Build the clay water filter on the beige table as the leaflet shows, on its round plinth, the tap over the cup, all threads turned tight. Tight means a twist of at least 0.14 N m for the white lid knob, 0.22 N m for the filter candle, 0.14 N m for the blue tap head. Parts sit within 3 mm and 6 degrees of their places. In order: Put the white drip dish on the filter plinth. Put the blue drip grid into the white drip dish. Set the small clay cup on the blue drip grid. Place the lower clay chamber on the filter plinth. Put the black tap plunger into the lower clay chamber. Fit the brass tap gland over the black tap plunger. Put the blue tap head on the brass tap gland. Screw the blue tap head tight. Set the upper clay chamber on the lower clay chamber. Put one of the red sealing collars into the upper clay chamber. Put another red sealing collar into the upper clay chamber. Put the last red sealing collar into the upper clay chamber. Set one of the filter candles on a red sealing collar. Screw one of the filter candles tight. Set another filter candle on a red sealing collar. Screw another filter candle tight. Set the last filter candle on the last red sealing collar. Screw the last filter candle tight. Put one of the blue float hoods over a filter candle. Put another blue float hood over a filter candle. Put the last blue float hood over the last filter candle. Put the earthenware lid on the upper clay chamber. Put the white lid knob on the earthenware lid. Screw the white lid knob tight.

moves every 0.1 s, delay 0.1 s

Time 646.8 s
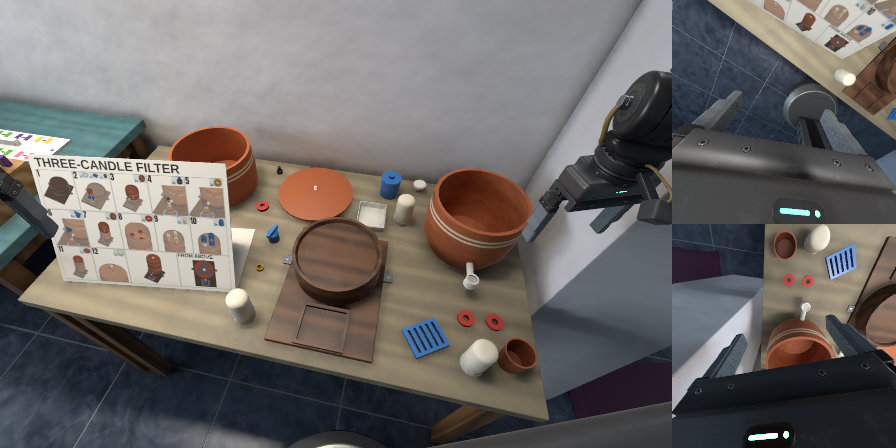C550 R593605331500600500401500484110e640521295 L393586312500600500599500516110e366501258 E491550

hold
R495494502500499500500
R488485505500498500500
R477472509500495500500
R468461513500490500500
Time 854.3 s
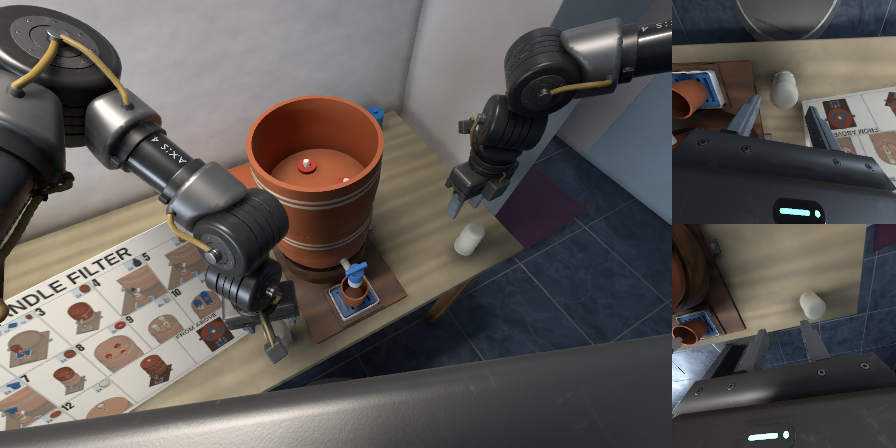C557 R565635344500600500588500547045e614534326 L473654291500600500403500477064e432550322 E493557

L500526499
L500524499
L500521499
L500513499
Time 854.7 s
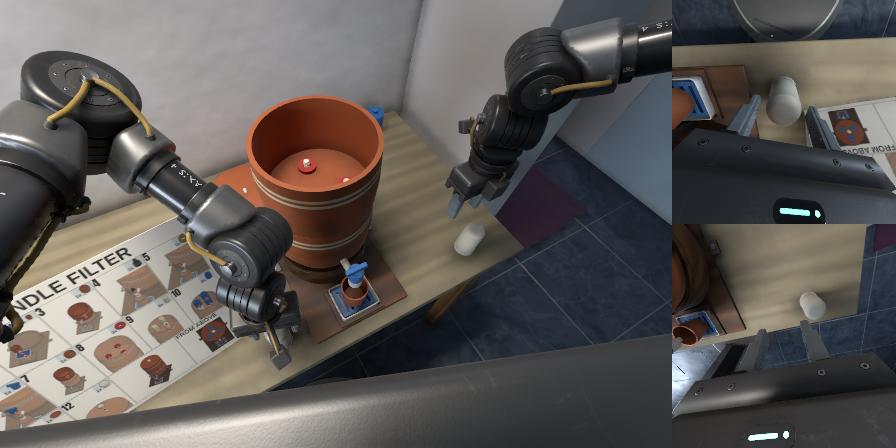C558 R565635344500600500588500547045e614534326 L473664290500600499403500478064e432560321 E493557

hold
hold
L500500500501500500475
hold
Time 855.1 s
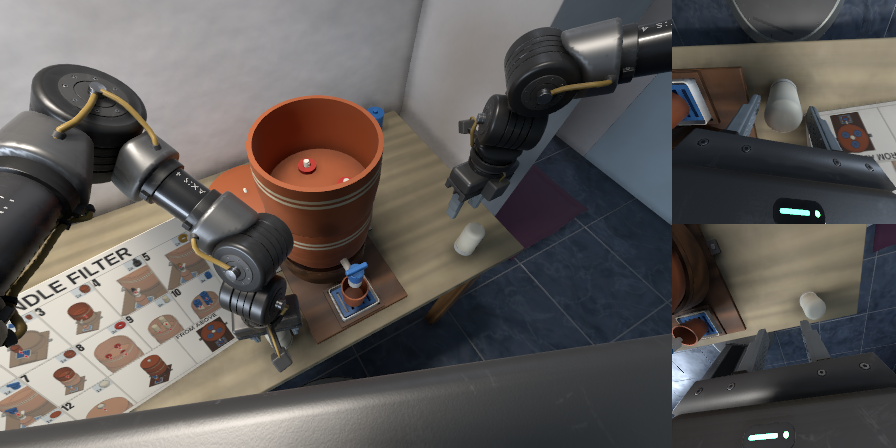C558 R565635344500600500588500547045e614534326 L473666290500600500403500478064e432564321 E493557

hold
hold
hold
hold
L500499500500500500493
L500499500500500500504
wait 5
L500498500
L500495500
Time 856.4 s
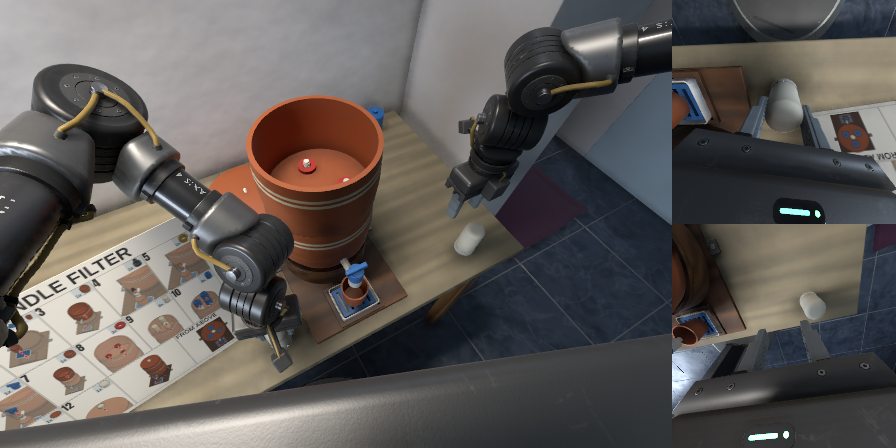C558 R565635344500600500588500547045e614534326 L473666290500600500403500478045e432563321 E493557

L500492500
L500490499
L500485500
L500479500500499500500
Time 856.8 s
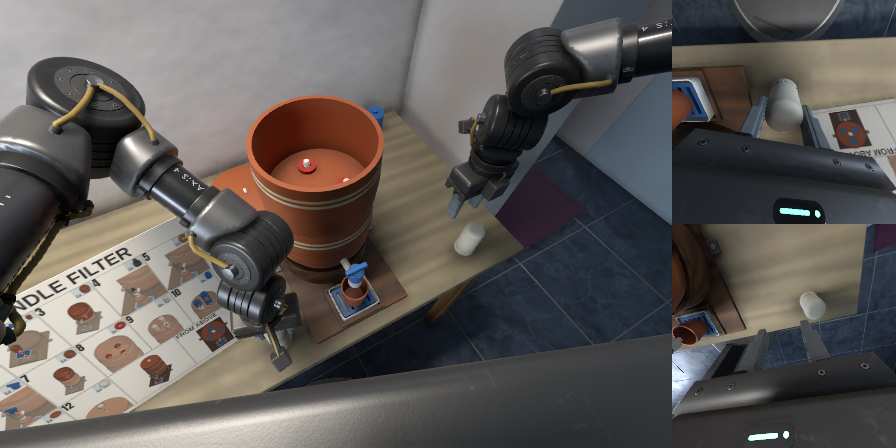C558 R565635344500600500588500547045e614534326 L473664290500600500403500478045e432561321 E493557

L500467500500496500500
L500455501500493500500e502455501
L501445503500486500500e498442499
L502439506499479500500e496437493
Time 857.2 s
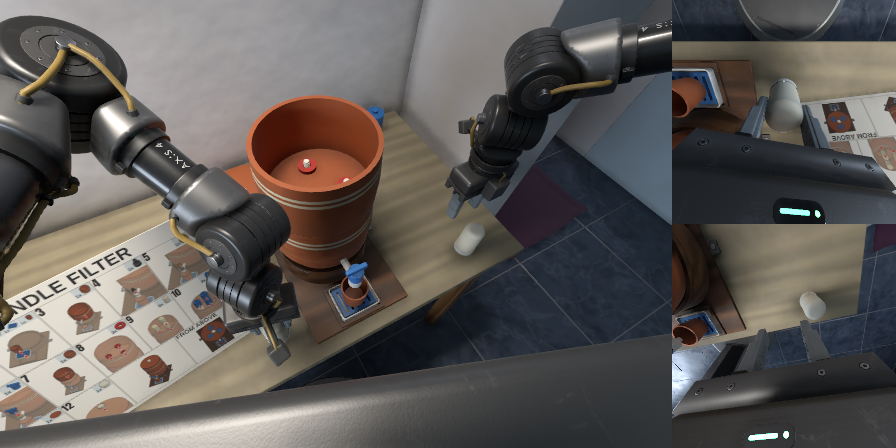C558 R565635344500600500588500547045e614534326 L473652290500600501404500473045e433550322 E493557

L504437510499474500500e492433488
L505437514500472500500e488434484
L504438514500471500500e484438480
L502437513500471500500e481441475
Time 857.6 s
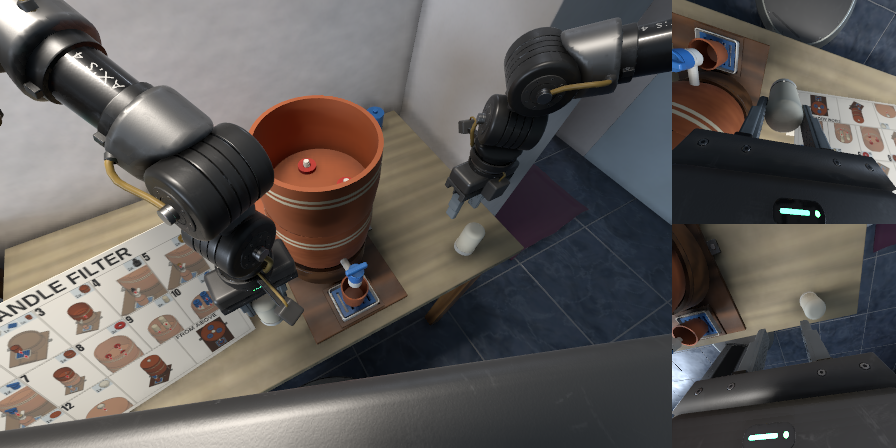C558 R565635344500600500588500547045e614534326 L474627294500600500418500443045e430524318 E493557

L501437507500470500500e480443471
L500437501500470500500e480447468
L499437497500470500500e481450465
L500436497499469500500e481454463
